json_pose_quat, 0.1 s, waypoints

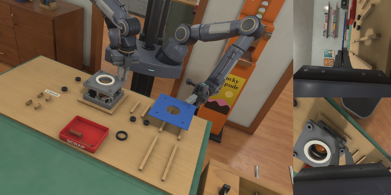R 482 -40 122, 0 0 -100, -55 84 0, 15. L 513 257 97, 85 -52 0, 0 0 -100, 4. Base. Camera 1283 116 634, -81 -3 -59, -17 97 18
{"right": {"position": [0.482, -0.040, 0.122], "rotation": [0.001, -0.287, 0.958, 0.001], "gripper": 0.015}, "left": {"position": [0.513, 0.257, 0.097], "rotation": [0.346, -0.346, 0.616, -0.617], "gripper": 0.004}, "base": [0.000, 0.000, 0.000]}

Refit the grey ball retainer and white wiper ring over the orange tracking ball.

{"right": {"position": [0.482, -0.041, 0.114], "rotation": [0.001, -0.291, 0.957, 0.000], "gripper": 0.000}, "left": {"position": [0.512, 0.257, 0.097], "rotation": [0.345, -0.346, 0.618, -0.615], "gripper": 0.000}, "base": [0.000, 0.001, 0.000]}
